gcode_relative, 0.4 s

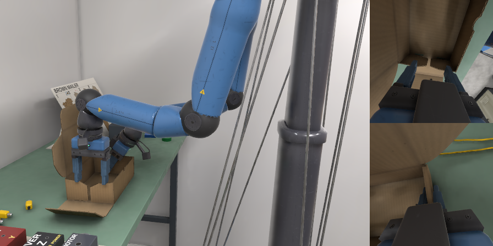R 506 -87 24, 56 1 -83, 3 -100 2, 14. L 470 126 78, 1 1 -100, -100 -2 -1, 71. Base. Camera 73 984 478, 14 -96 -24, -99 -15 3

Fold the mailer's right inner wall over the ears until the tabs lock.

T1 G91 G1 X0.2 Y1.2 Z-5.0 A-1.2 B0.0 C0.1 S9.9
T2 G91 G1 X0.0 Y0.0 Z0.0 A0.0 B0.0 C0.0 S72.7
